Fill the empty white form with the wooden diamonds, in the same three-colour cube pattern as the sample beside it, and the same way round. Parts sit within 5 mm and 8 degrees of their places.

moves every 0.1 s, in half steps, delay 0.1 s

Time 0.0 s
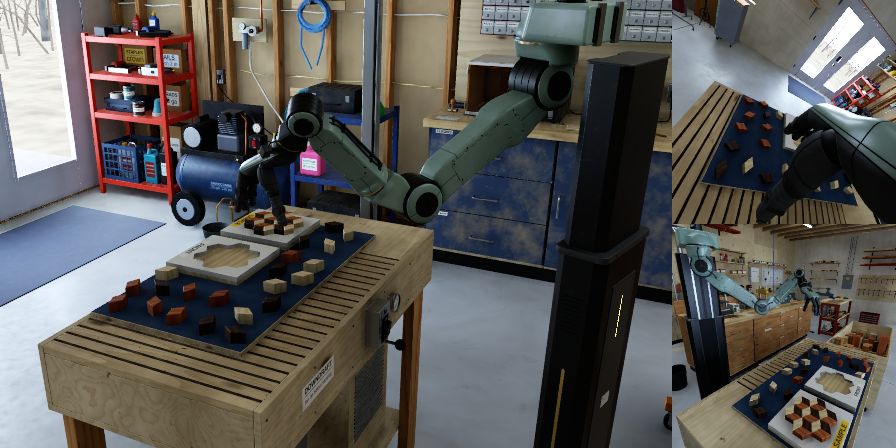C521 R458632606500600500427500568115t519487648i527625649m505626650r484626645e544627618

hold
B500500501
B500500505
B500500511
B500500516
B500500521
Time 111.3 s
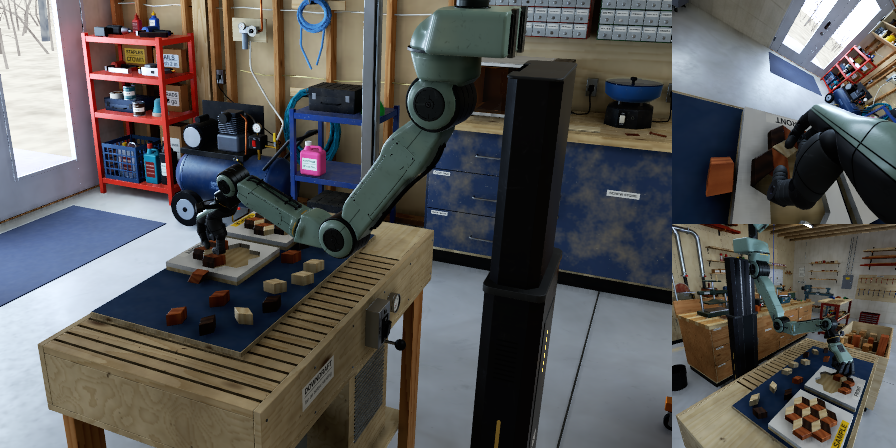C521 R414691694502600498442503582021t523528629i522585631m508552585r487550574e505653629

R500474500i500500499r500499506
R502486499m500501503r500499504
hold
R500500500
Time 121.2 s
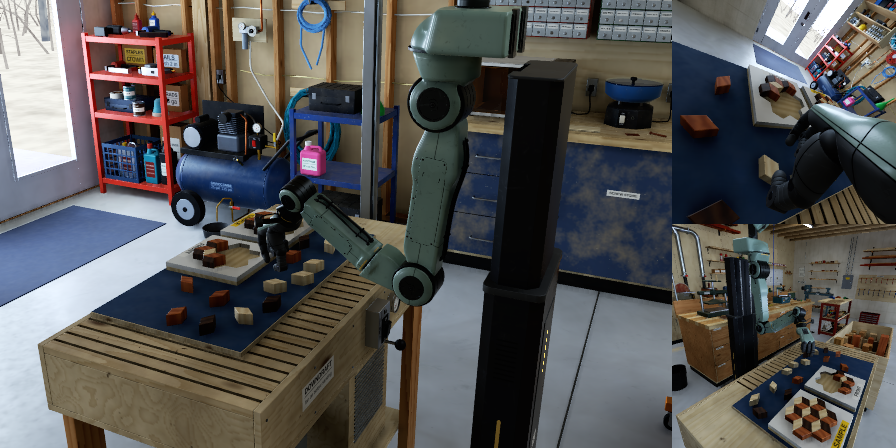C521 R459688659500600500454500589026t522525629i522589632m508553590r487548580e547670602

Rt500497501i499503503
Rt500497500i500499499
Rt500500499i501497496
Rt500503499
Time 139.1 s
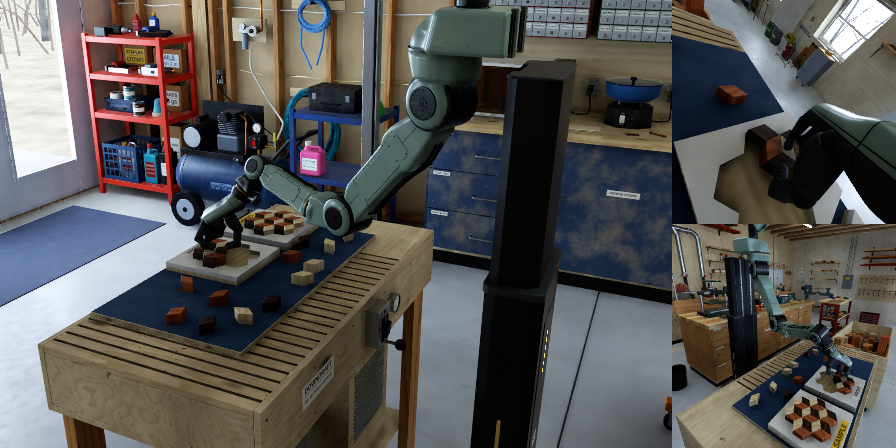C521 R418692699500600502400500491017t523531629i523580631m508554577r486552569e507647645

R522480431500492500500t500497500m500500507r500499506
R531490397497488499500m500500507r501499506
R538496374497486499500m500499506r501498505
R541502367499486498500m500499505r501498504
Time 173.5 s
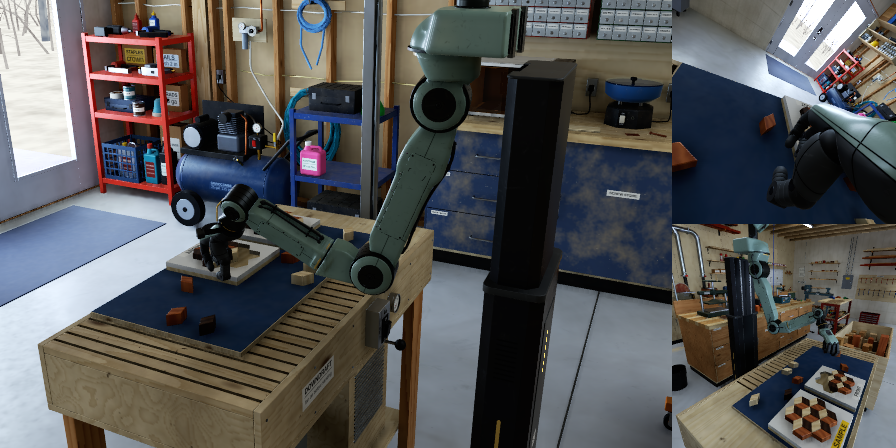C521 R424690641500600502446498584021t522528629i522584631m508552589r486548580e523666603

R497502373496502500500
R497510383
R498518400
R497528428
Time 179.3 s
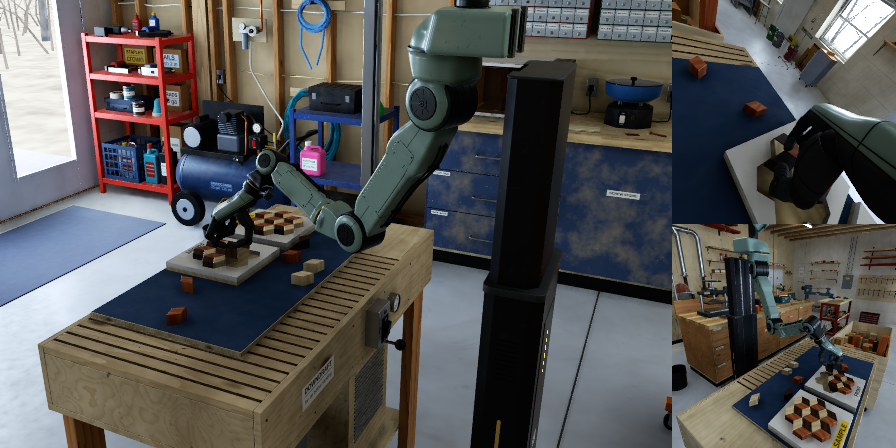C521 R428688688502600499400501491013t522533629i523578631m508554576r486551568e515655638

R500516500
R497516499
R496514500
R496512500501500502500
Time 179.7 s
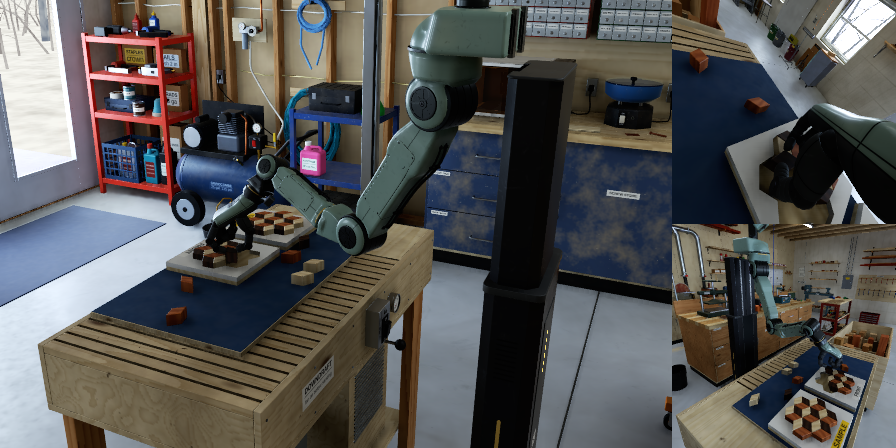C521 R427692688501600500400501491013t522533629i523578631m508553576r486551568e515655637

R496510500
R500510500
R500508500
R500508500
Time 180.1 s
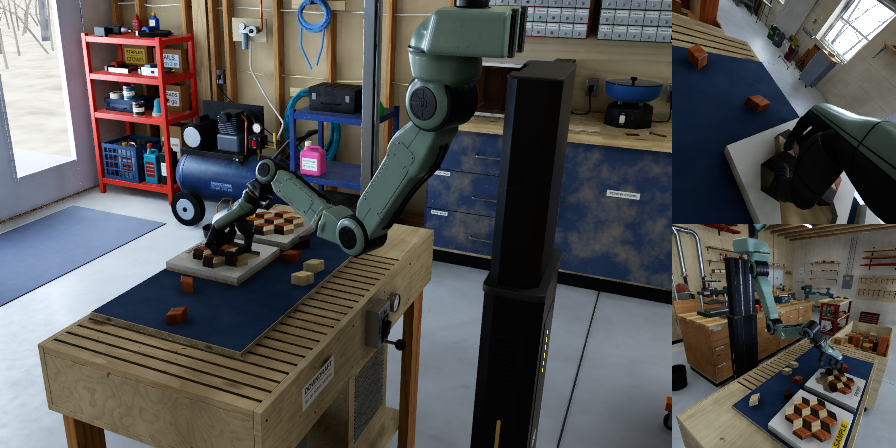C521 R427694688501600500400501491013t522533629i523578631m508554576r486551568e516656636

R499508498
hold
R499502498
hold
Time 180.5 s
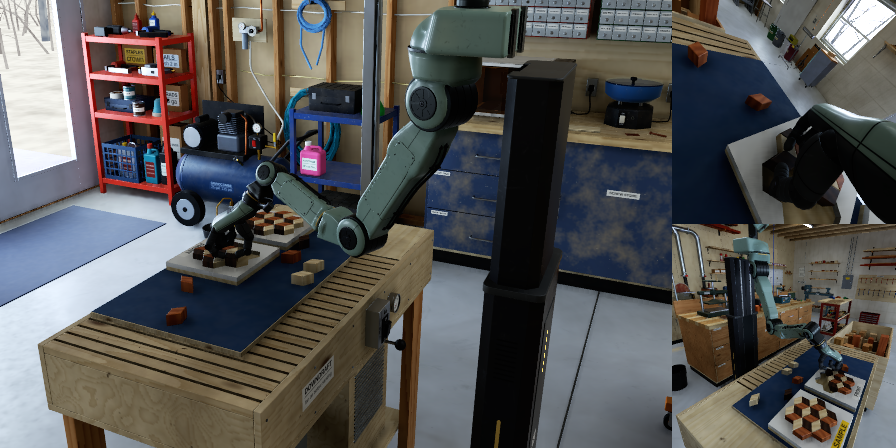C521 R427695688501600501400501491013t522533629i523578631m508554576r486551568e516656636

hold
hold
R500502500t500503499i501496499r500501500
Rt501500500i500499500r500500501
Rt500499500i500501500r500499500
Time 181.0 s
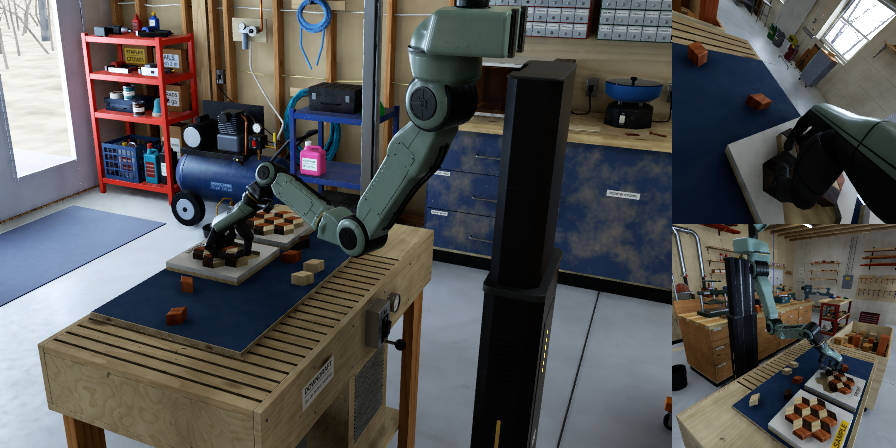C521 R427696688501600500400501491013t522533629i523578631m508554576r486551568e516656636

R500498500r500499500
R499484498t500498500i500502500
R497472492t499496500i499505500m500499505r500499505
R490472469500502500500t500495500i499506500m500498508r500499506
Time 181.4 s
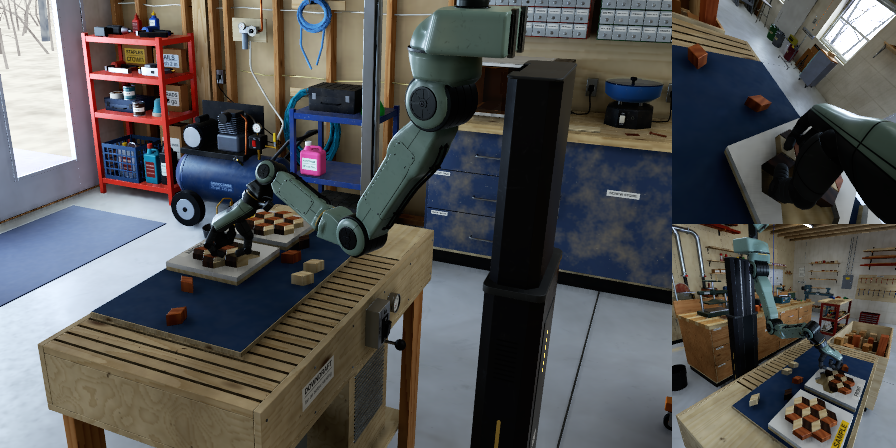C521 R426693688500600501400500491015t523532629i523579631m508553577r486550568e516656636

R481480441500506500500t500497500m500498509r500499507
R470490412500510500500m500500507r500499507
R465498394500510500500m500501505
R464502388500510500500
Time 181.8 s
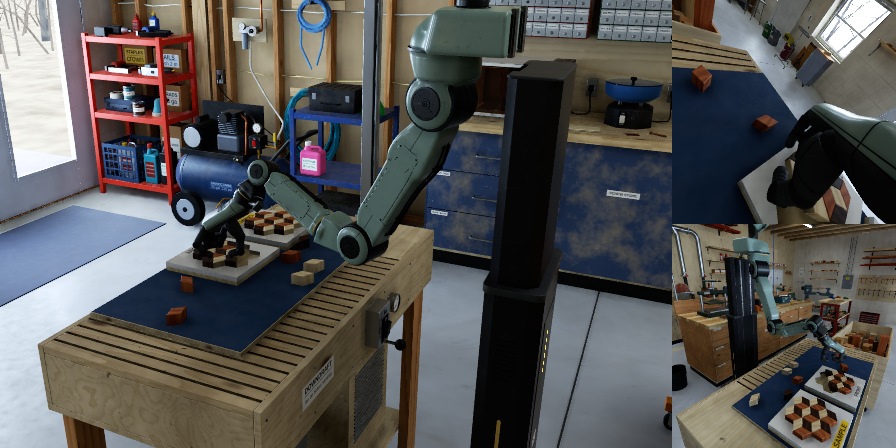C521 R421690669500600501400500497021t522528629i522585631m508552588r486548578e516660626

R464500388500512500500r500500502
R464500388498512501500m500500501
R464500388498512501500
R464500388500512500500
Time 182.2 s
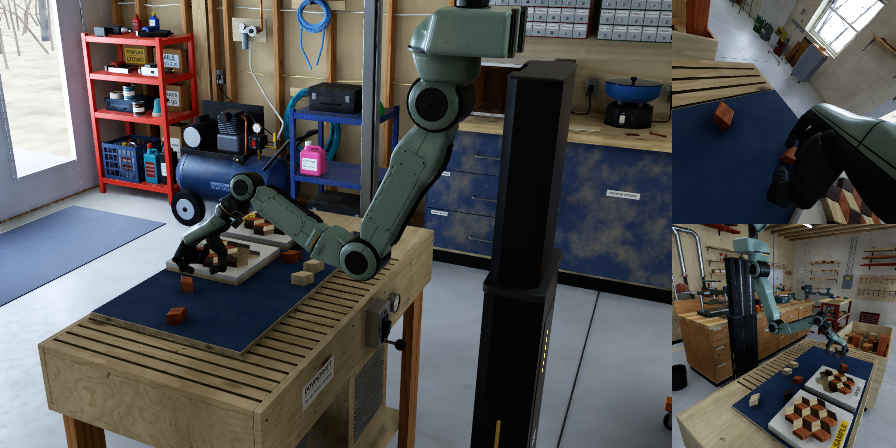C521 R414690647500600500400500505021t522528629i522585631m508552589r486548580e517662617

R463502391500510500500
R467510400498510501500
R471518414498508501500
R480526439498506501500
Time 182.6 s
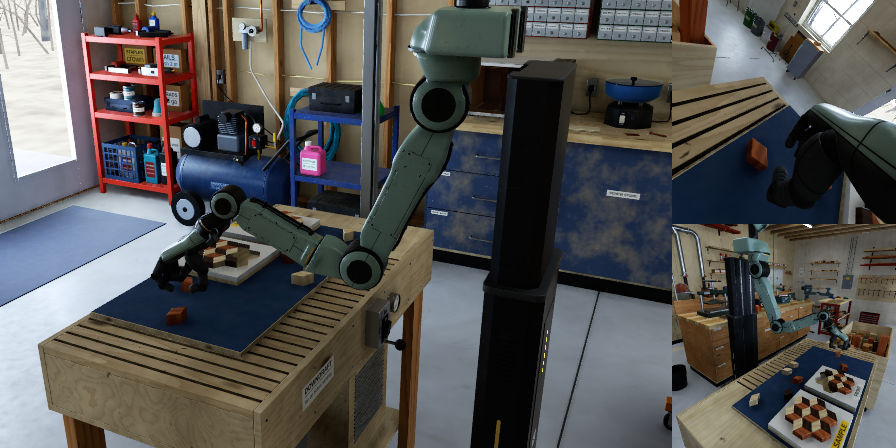C521 R406691623500600500401500514021t523528629i522585631m508552589r486548580e516663608

R489528464
R496522483
R500512496500500500500
hold
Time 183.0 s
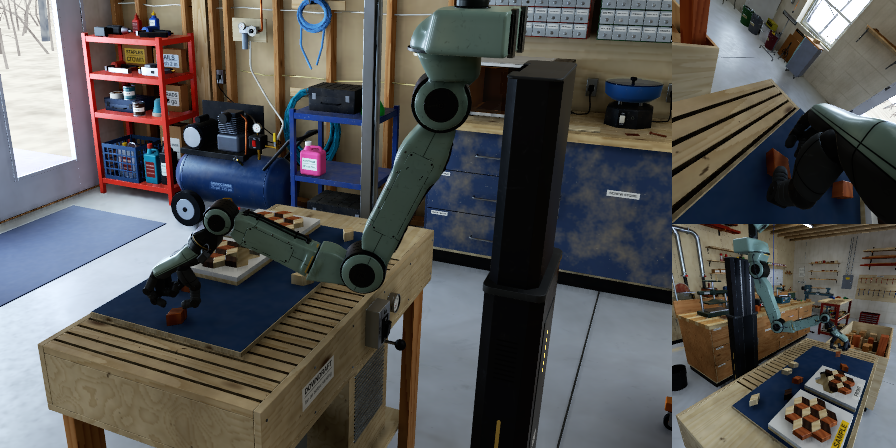C521 R404697616500600500401500516021t523528629i522585631m508552589r486548580e516663604

hold
hold
R500514500i500499499
R500526500t500503499i501497499m500500499r500500499
R502518499t499502500i500498500m500501500r500501500
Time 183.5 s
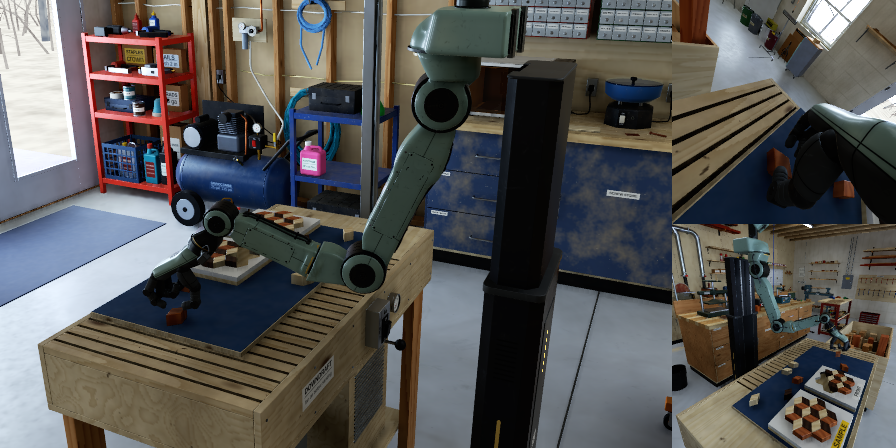C521 R404699616500600500401500516021t523528629i523584630m508552589r486548580e517664604

R500504500t500501500i500499500m500501500
Rt500503499i500497499m500500498r500500498
Rt500499500i500499500m500500501r500499500
Rt500501499i500498499m500499500r500500499
Rt500501501i500498501m500500501r500500501
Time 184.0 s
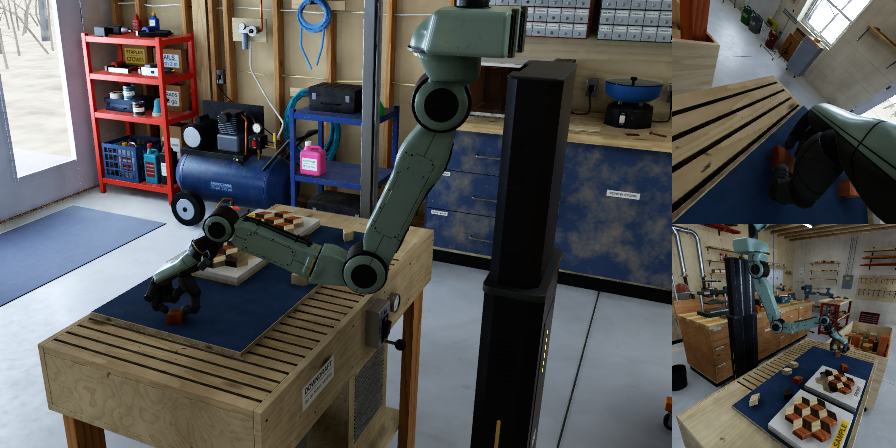C521 R404700616500600500401500516017t522530628i523581630m508552589r486548579e517664604

Rt500504500i500496500
Rt500504501i501496501
Rt500504500i501495500
Rt500499500i500499500
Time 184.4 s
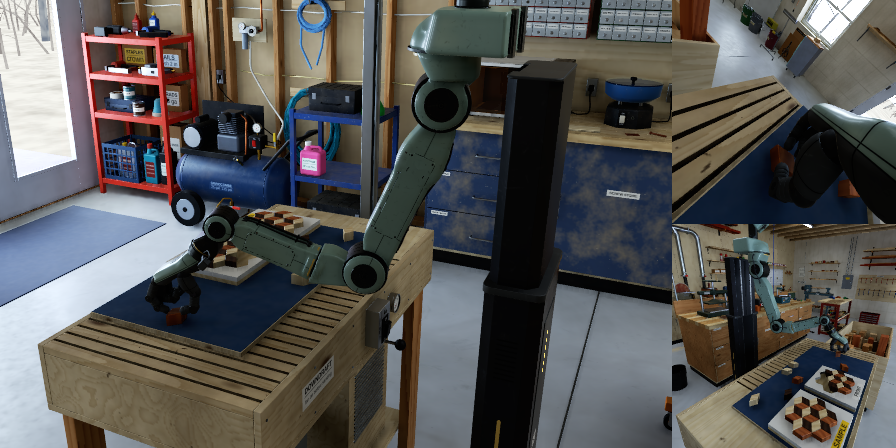C521 R404700616500600500401500516012t522533629i524578631m508552589r486548579e517664604

R500500500500502500500t500501498i500497498m500500499r500500499
Rt501504497i501495497m500500496r500500496
Rt501506497i501495497
Rt500506498m500500496r500500496
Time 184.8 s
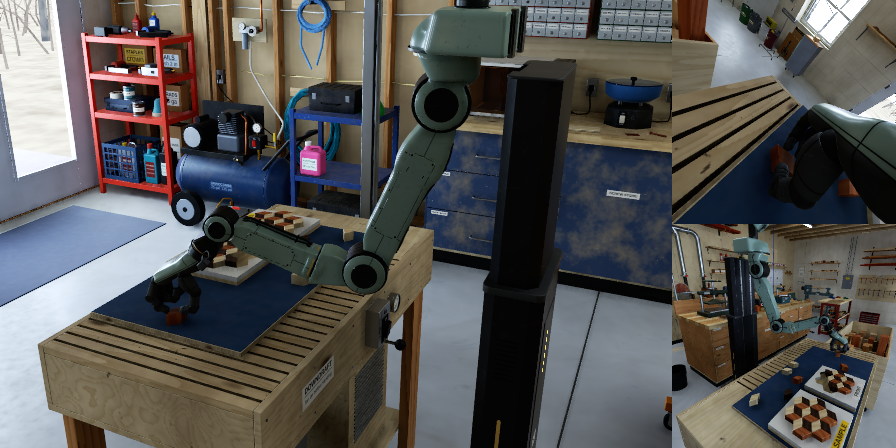C521 R404700616500600500401500517012t523534628i524578631m508553586r486548576e517664604

Rt500506498i501492497m500500496r500500497
Rm500500496r500500497
Rm500500496r500501497
R500496500
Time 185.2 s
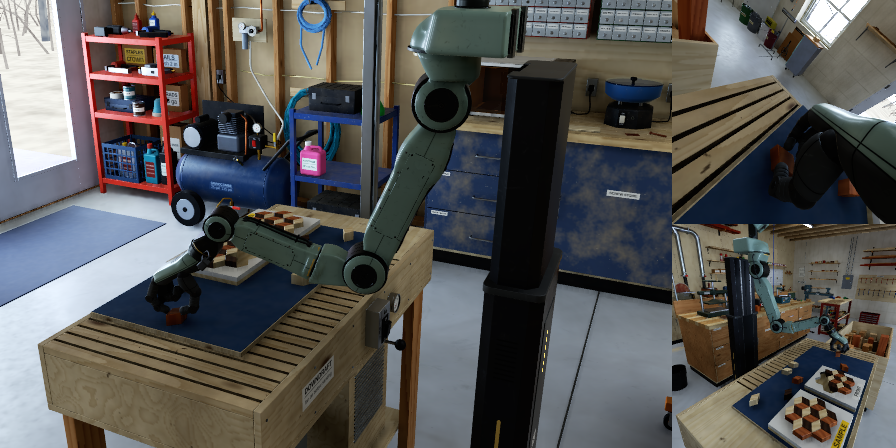C521 R404700616500600500401500517012t523533629i523578631m508553581r486549572e517664604

R500480500m500500496r500501497
R501460502
R504446514500502500500m500501497r500501497
R509444532500506500500
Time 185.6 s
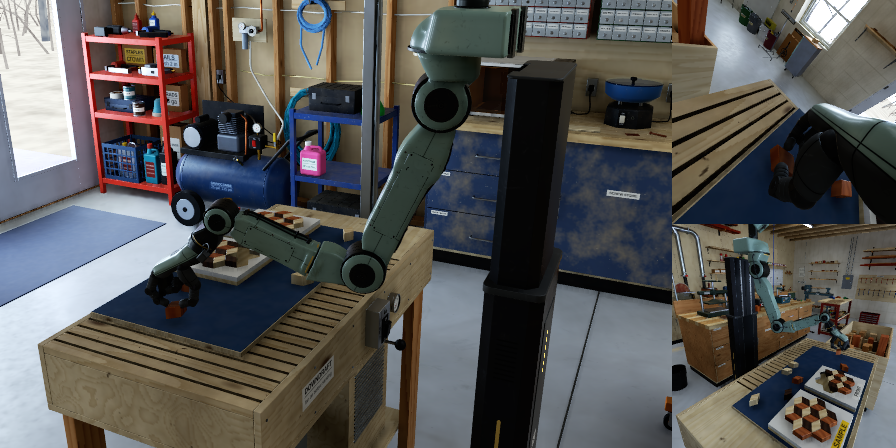C521 R404692617500600500402500518013t523533629i523577631m508553577r486550569e516663605

R517460567500514500500
R524480604499522498500m500501499r500501499
R528494625497528499500
R532500632498528501500
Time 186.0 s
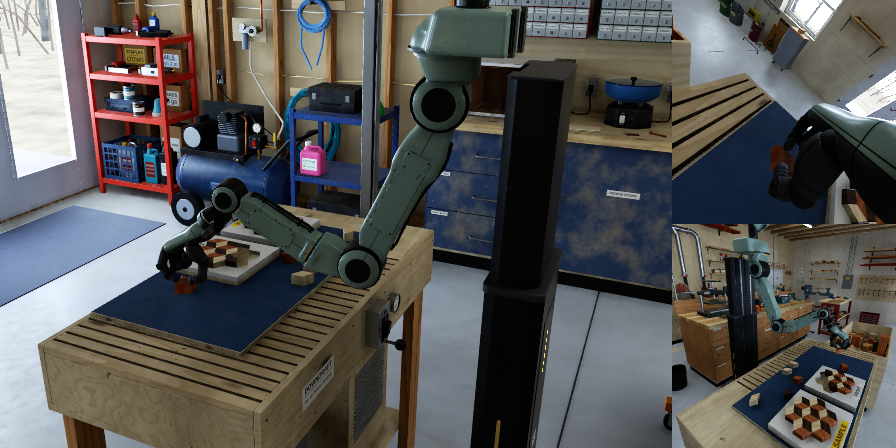C521 R409687638500600499406500533013t523533629i523577631m508554576r486551568e515663610

R532500632500528500500
R531500630502528499500
R532500632502530499500
R532500632500530500500
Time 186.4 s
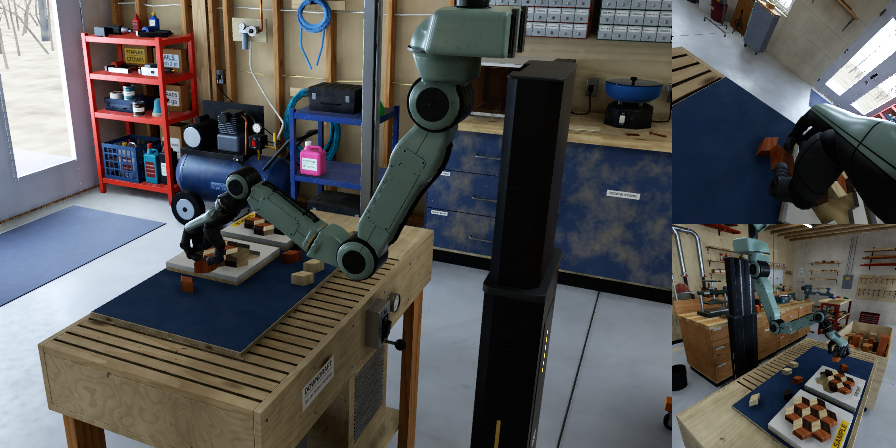C521 R416687668500600498415501553013t523533629i523577631m508554576r486551567e515661619

R530500633500528500500
R530500633502528499500
R532500632502530499500
R530500628502528499500
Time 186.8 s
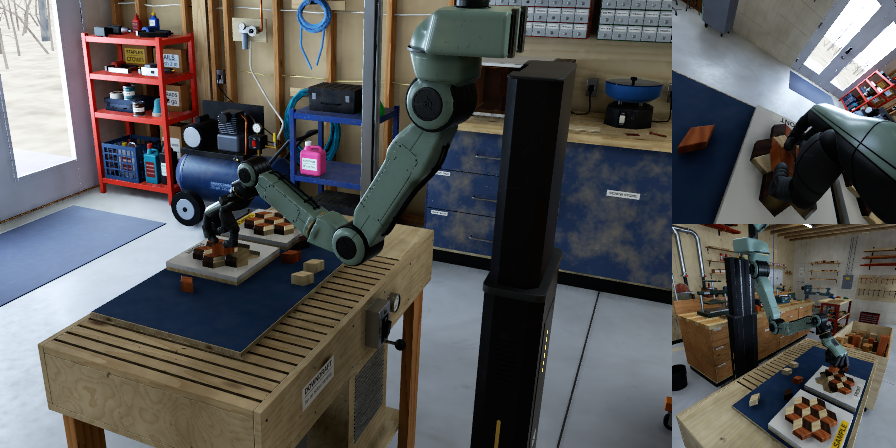C521 R423687697500600497429502570013t523533629i523577631m508554576r486551567e512656631

R527500616502526499500
R522500602501522502500
R516502573501516502500
R510504541503510501500
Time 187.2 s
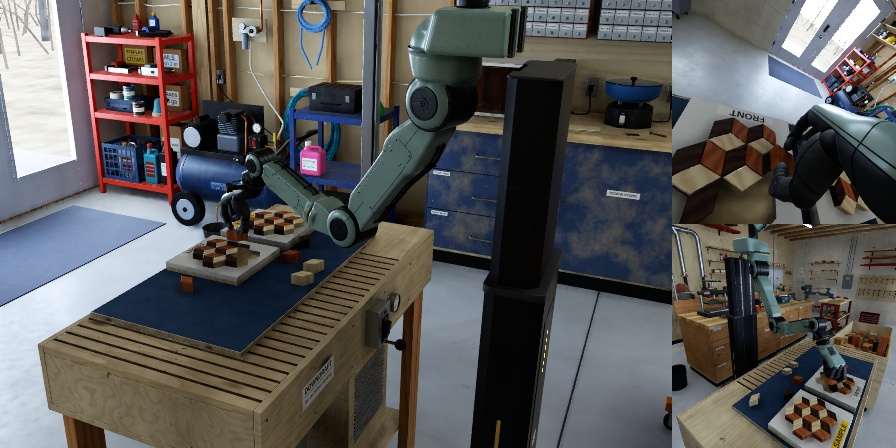C521 R428687720499600496441502581013t523533629i523577631m508554576r486551567e510650642

R504504517
hold
hold
hold
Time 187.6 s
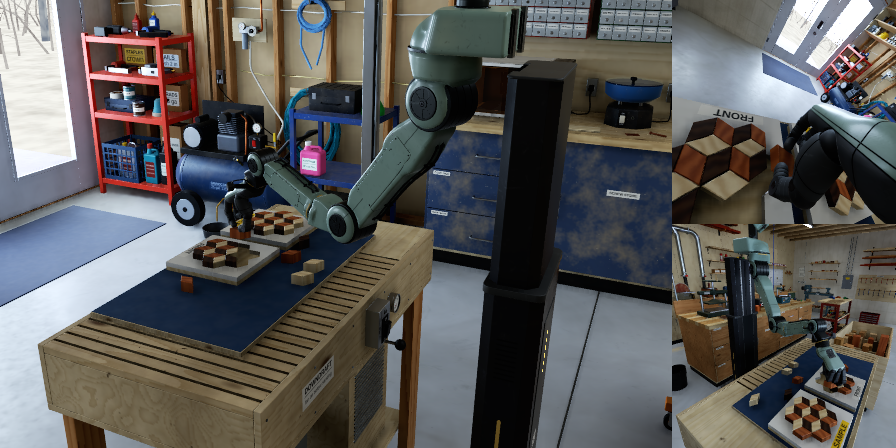C521 R428688722499600498443501582013t523533629i523577631m508554576r486551567e510650642

hold
hold
hold
R497506499502498496500
R496512498503498493500
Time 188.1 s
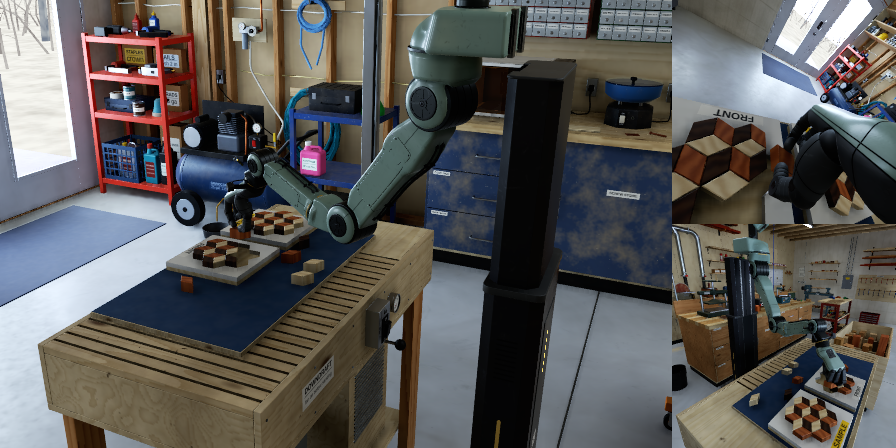C521 R428688722499600498443501582013t523533629i523577631m508554576r486551567e509650642

R496516498501498494500
R494516499
R494514499
R494512499
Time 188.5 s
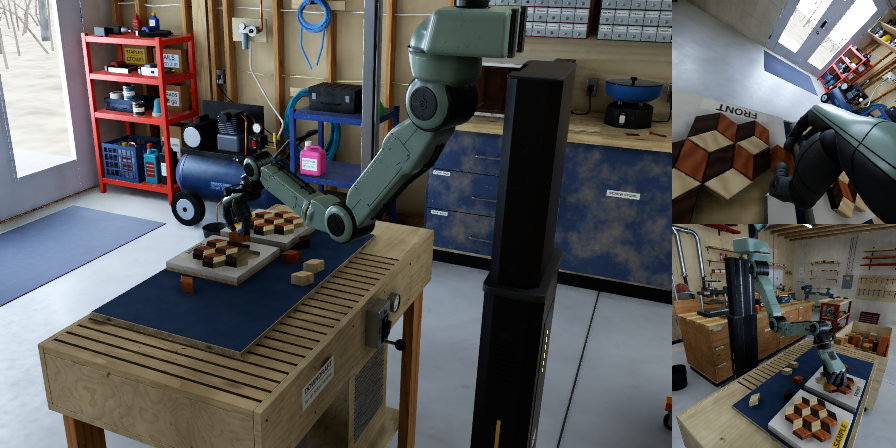C521 R427691722502600499442502581013t523533629i523577631m508554576r486551567e508649642

R497512499
R500510500
R502510499
R500508500
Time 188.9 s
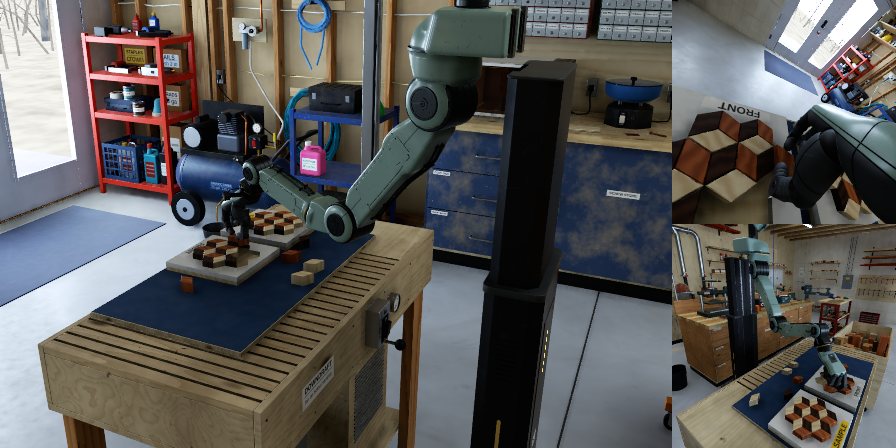C521 R427694722502600499442502581013t523533629i523577631m508554576r486551567e508650642

R500506500
R498504501
hold
hold
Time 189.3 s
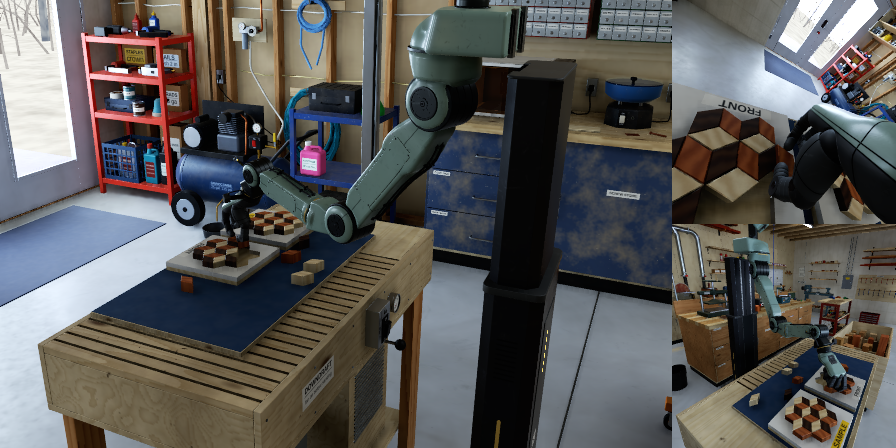C521 R427695722502600499442502581013t523533629i523577631m508554576r486551567e508650642

Rt499507497
hold
hold
R500502500t500503499i501496499
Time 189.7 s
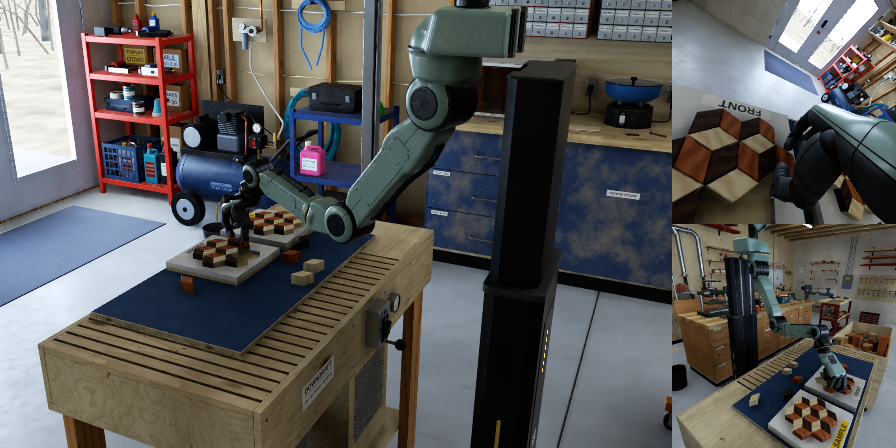C521 R427695722502600499442502581013t522534629i523578631m508554576r486551567e508650642

R500504500t501500500i500499500
Rt501499500i500501500
R499498498
R501484497t500498500i500502500
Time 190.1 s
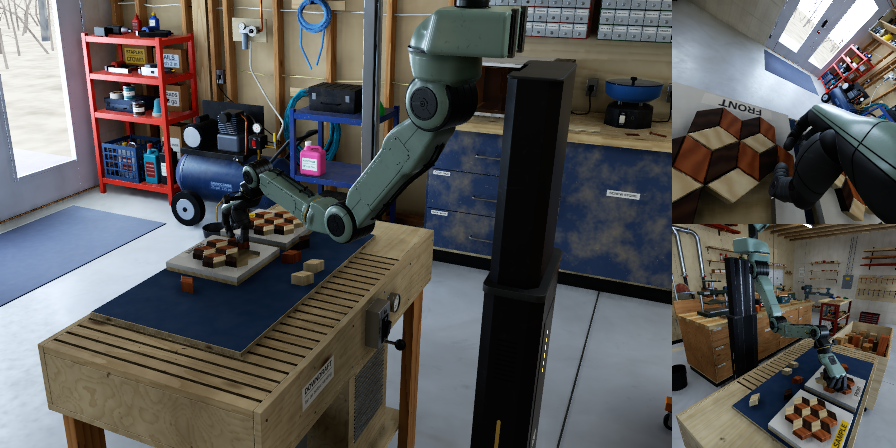C521 R426696722502600499442502581014t523533629i523578631m508554576r486551567e508650642

R497472492500504500500t499496500i499505500m500499506r500498505
R487472468500516500500t500495500i499506500m500499507r500499506
R473478439500528500500i499505499m500500507r500499506
R460490412502540499500t500499500m500500507r500499507
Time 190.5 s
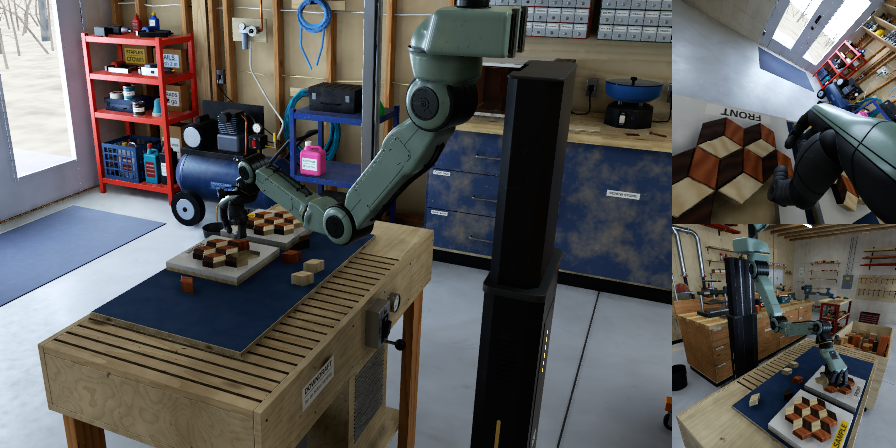C521 R424690715501600499451502587022t522528629i522584631m508553582r486550573e506651638

R454498394502548499500m500499506
R450502385502552499500m500499505r500499504
R449500383500554500500r500500502
R449500383500554500500
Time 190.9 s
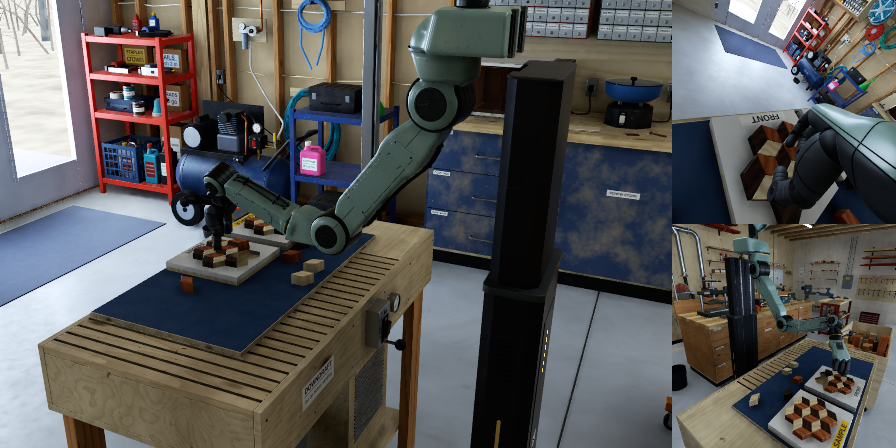C521 R413690690500600499489501599021t522528629i522585630m508553589r486549579e497650625

R448502386502554499500r500500501
R453508393502550499500
R459516405500542500500
R470526431499530498500
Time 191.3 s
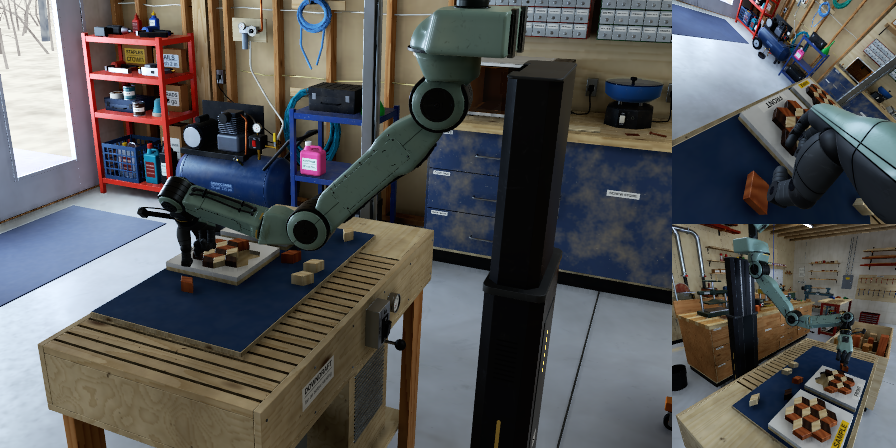C521 R403692667500600501526499597021t522528629i522585630m508553589r486549580e483641616

R483530459499518498500
R493522481498510501500
R497512495
hold
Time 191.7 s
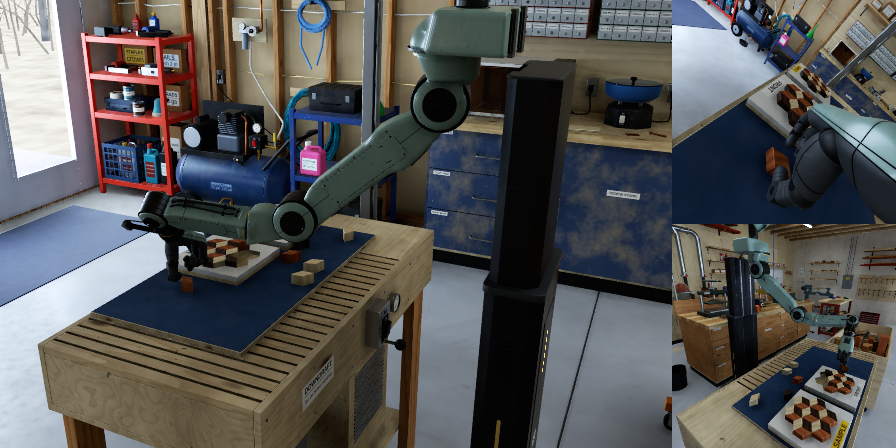C521 R401697661500600500535500594021t522528629i522585630m508553589r486549580e479637614

hold
R498514501t500501500i500499500
R499524503
R499516503499502498500t500503499i500497499m500500499r500500499
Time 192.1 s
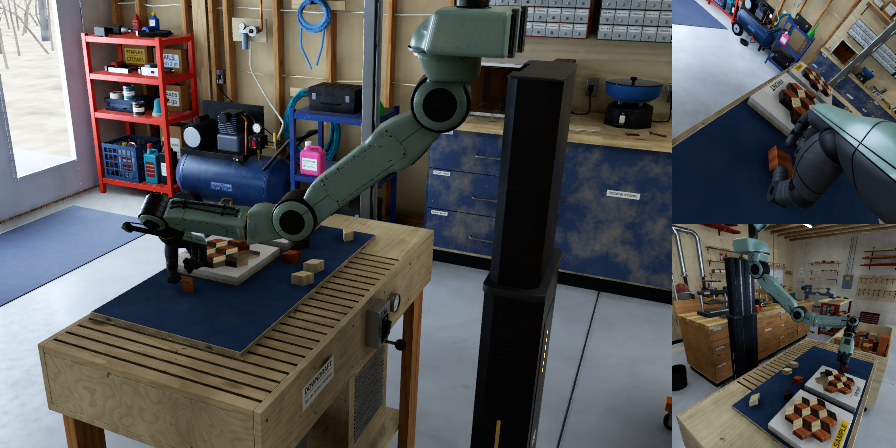C521 R401699661500600500535500594021t522529629i523584630m508553589r486549580e478636614

R498506501t500501499i500499500m500500501r501500500
Rr501500500
Rt500502500i500497500m500500499r500500499
Rt500499500i500500501m501500500r499500500
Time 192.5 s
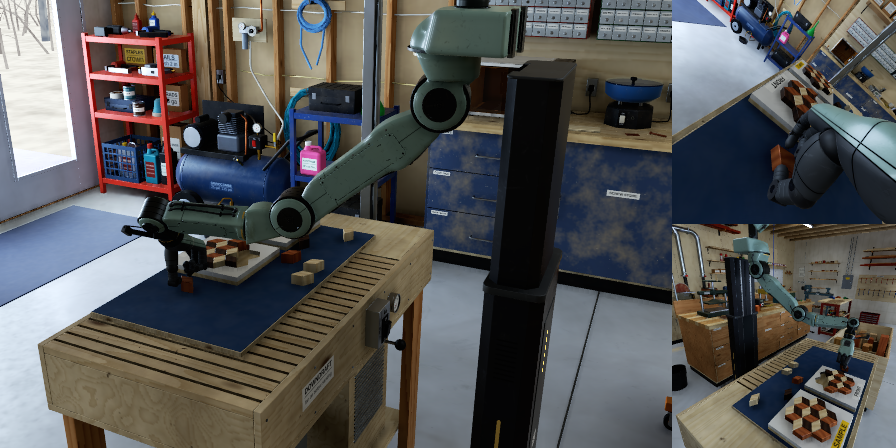C521 R400700661501600500536500593018t522530628i523583630m508553589r487549579e477635614

Rt500502500i500497500m500500499r499500499
Rm500500501r500500501
Rt500504501i501495500
Ri501495500
Rt500503500i501495500
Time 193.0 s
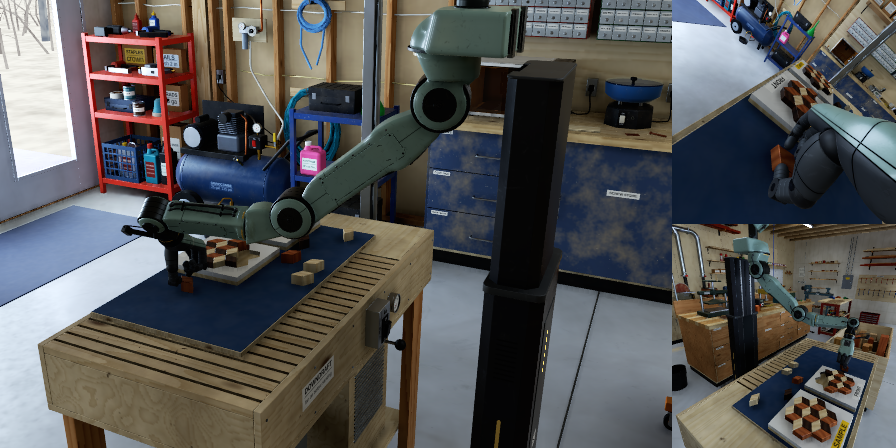C521 R400700661500600500536500593013t522533629i523578630m508552589r487549580e477635614

Rt500499499i500499499
Rt500502498i500497498m500500498r500500498
Rt501505498i501495498m500499496r500500496
Rt501506498i501495498
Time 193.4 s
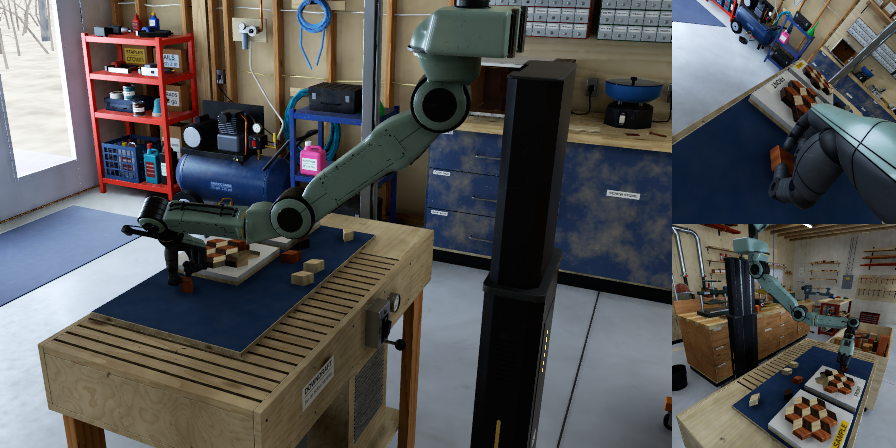C521 R400700661500600500536500593013t522533629i523577630m508553588r487549579e477635614

Rt500507498i501493498m500500496r500500496
Rm500500496r500500497
Rt500507497m500500496r500500497
Rm500500496r500501497
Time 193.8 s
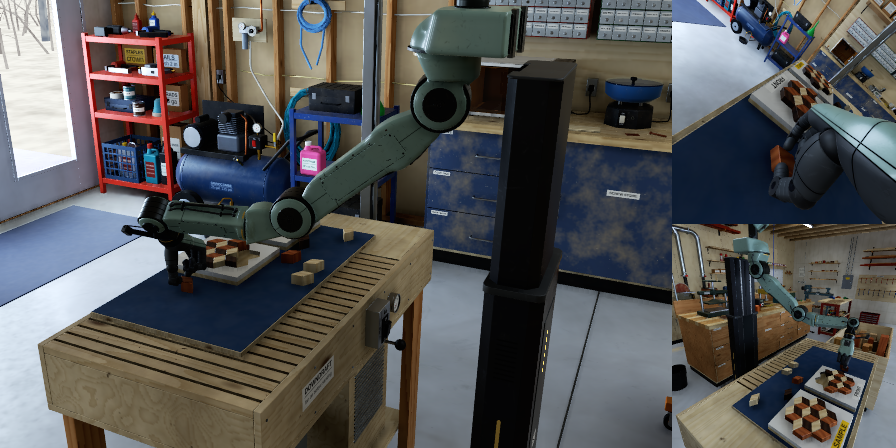C521 R400700662500600500536500593012t522533629i523577631m508552583r487549574e477635614

hold
R500490500m500500496r500501497
R500470500
R506452506500496500500m500501497r500501497
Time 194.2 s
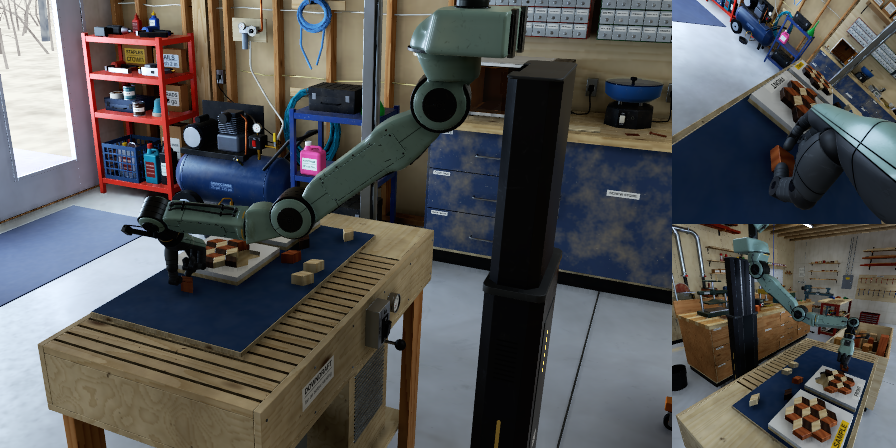C521 R400698661500600500536500593012t523534629i523578631m508552579r487550570e478635614

R514442515500488500500
R524452527500476500500
R536474541498466501500i501492496m500501499r500501499
R547490551498460501500
